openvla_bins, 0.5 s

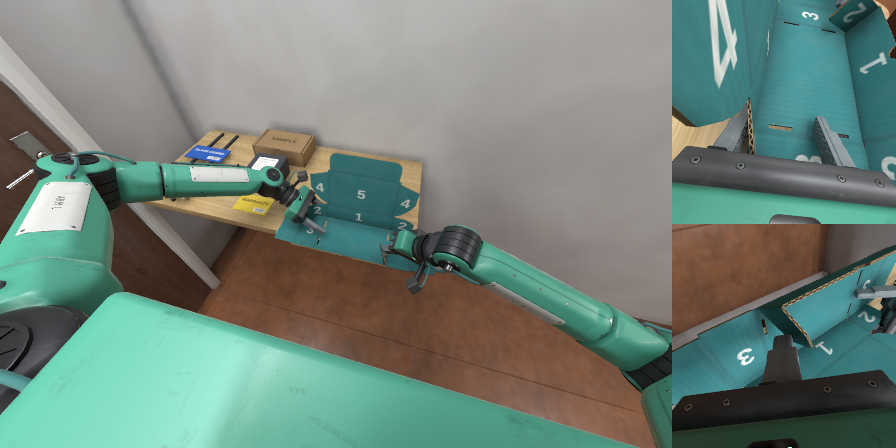R 144 69 631, -42 11 90, -84 -43 -33, 0. L -35 -9 740, 78 55 31, -28 75 -60, 70. Base. Head 15 51. Camera 586, 0 -63 -78

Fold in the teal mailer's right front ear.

94 149 132 128 128 128 0 128 128 128 128 128 128 159 128 128 128 128 128
